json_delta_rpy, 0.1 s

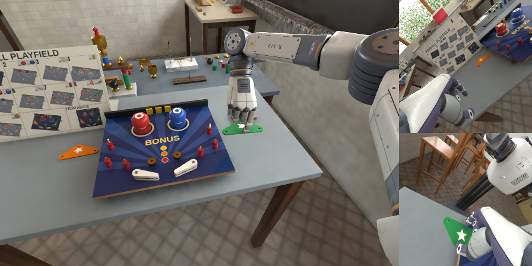R 542 -246 934, 0 0 -100, -98 19 0, 26, tips 16 20 124, 16 76 125, 7 45 63, -10 43 57, -22 42 51. L 379 442 1008, 0 0 -100, -99 10 0, 18, tips 15 -24 124, 15 -70 125, 6 -44 74, -10 -40 66, -21 -39 59. Base. Head -13 44. Camera 130 -19 1329, 70 -16 -70, -22 -98 0

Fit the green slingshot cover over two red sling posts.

{"right": {"position": {"x": 1.0, "y": 4.4, "z": -0.1}, "rotation": {"roll": -0.1, "pitch": 0.0, "yaw": -6.1}, "grip": 0.11}}
